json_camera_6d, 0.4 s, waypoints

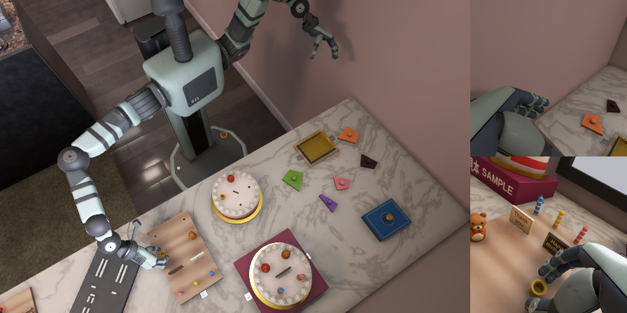R -264 352 1056, 36 14 92, 66 67 -36, 28, tips 12 19 104, 20 59 105, 5 60 105, -8 34 56. L 347 -390 1142, 4 97 25, -99 8 -15, 81, tips 13 10 103, 18 -89 104, 3 -89 105, -11 -90 102. Base. Camera 1133, -5 -44 -90
{"right": {"position": [-0.264, 0.352, 1.056], "rotation": [0.664, -0.733, -0.147, 0.655, 0.666, -0.357], "gripper": 0.028, "thumb": [0.012, 0.019, 0.104], "index": [0.020, 0.059, 0.105], "middle": [0.005, 0.060, 0.105], "ring": [-0.008, 0.034, 0.056]}, "left": {"position": [0.347, -0.390, 1.142], "rotation": [0.163, 0.243, -0.956, -0.986, 0.080, -0.148], "gripper": 0.081, "thumb": [0.013, 0.010, 0.103], "index": [0.018, -0.089, 0.104], "middle": [0.003, -0.089, 0.105], "ring": [-0.011, -0.090, 0.102]}, "base": [0.000, 0.000, 0.000]}

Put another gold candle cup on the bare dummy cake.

{"right": {"position": [-0.263, 0.352, 1.057], "rotation": [0.664, -0.733, -0.147, 0.655, 0.665, -0.357], "gripper": 0.024, "thumb": [0.012, 0.022, 0.104], "index": [0.020, 0.056, 0.105], "middle": [0.005, 0.056, 0.105], "ring": [-0.008, 0.033, 0.056]}, "left": {"position": [0.346, -0.390, 1.142], "rotation": [0.163, 0.242, -0.956, -0.986, 0.080, -0.148], "gripper": 0.081, "thumb": [0.013, 0.010, 0.103], "index": [0.018, -0.089, 0.104], "middle": [0.003, -0.089, 0.105], "ring": [-0.011, -0.090, 0.102]}, "base": [0.000, 0.000, 0.000]}
